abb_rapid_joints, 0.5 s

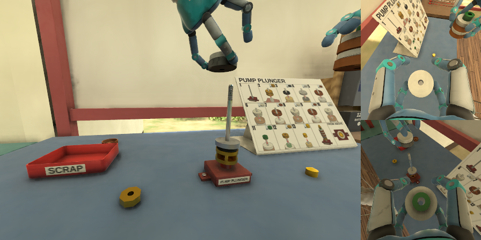R joints 80 96 -54 116 -45 55 -79, 434 -240 266, 27 72 -64, 52 -67 -53, 67, tips 0 -37 123, 37 0 123, 0 43 123, -43 0 123. L joints 109 48 -71 110 -95 51 -7, 459 -47 275, 40 -64 -65, -36 -77 53, 66, tips 0 37 123, 36 0 123, 0 -43 124, -42 0 124. Torso joints 331. Base. Head 8 10. Camera 170 13 178, 98 14 -17, 14 -99 0
T_ROB_R: MoveAbsJ [79.6,95.9,-53.8,116.3,-44.6,54.9,-78.6], vmax, fine, tool0;
T_ROB_R: g_MoveTo 66.6;
T_ROB_R: Set_thumb [0.0,-37.0,123.1];
T_ROB_R: Set_index [36.7,0.0,123.2];
T_ROB_R: Set_middle [0.0,43.0,123.5];
T_ROB_R: Set_ring [-42.5,0.0,123.5];
T_ROB_L: MoveAbsJ [109.2,48.1,-70.6,110.1,-94.6,51.2,-6.9], vmax, fine, tool0;
T_ROB_L: g_MoveTo 66.4;
T_ROB_L: Set_thumb [0.0,36.7,123.1];
T_ROB_L: Set_index [36.5,0.0,123.1];
T_ROB_L: Set_middle [0.0,-43.1,123.6];
T_ROB_L: Set_ring [-42.4,0.0,123.5];
Set_torso [330.9];
Set_base [0.0,0.0,0.0];
Set_head [8.0,9.6];

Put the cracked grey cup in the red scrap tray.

T_ROB_R: MoveAbsJ [79.6,95.9,-53.8,116.4,-44.7,54.9,-78.5], vmax, fine, tool0;
T_ROB_R: g_MoveTo 52.0;
T_ROB_R: Set_thumb [0.0,-36.9,123.1];
T_ROB_R: Set_index [36.6,0.0,123.3];
T_ROB_R: Set_middle [0.0,2.1,107.5];
T_ROB_R: Set_ring [-2.1,0.0,108.0];
T_ROB_L: MoveAbsJ [106.6,64.4,-70.3,120.0,-93.5,56.6,-1.9], vmax, fine, tool0;
T_ROB_L: g_MoveTo 51.7;
T_ROB_L: Set_thumb [0.0,36.4,123.5];
T_ROB_L: Set_index [37.2,0.0,123.0];
T_ROB_L: Set_middle [0.0,-2.6,108.1];
T_ROB_L: Set_ring [-1.9,0.0,108.0];
Set_torso [331.9];
